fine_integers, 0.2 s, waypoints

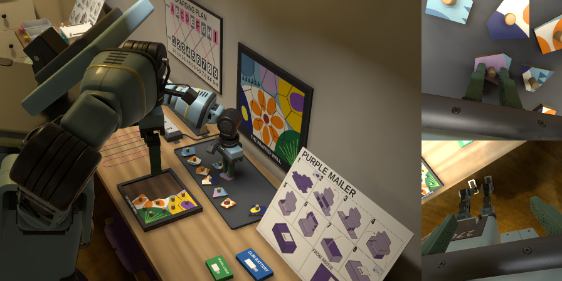R 256 -201 1293, 0 0 -100, 0 -100 0, 110. L 559 301 829, 0 0 -100, -28 96 0, 21. Base. Camera 188 -1056 1873, 19 82 -54, 97 -22 0
25602,-20137,129347,31393,-14,64,11000,55882,30127,82938,-4371,31095,24,2055,0,0,0

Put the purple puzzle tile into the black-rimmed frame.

25551,-20156,129415,31413,9,-2,11000,55941,30070,82903,-4365,31086,24,1355,-4,3,1
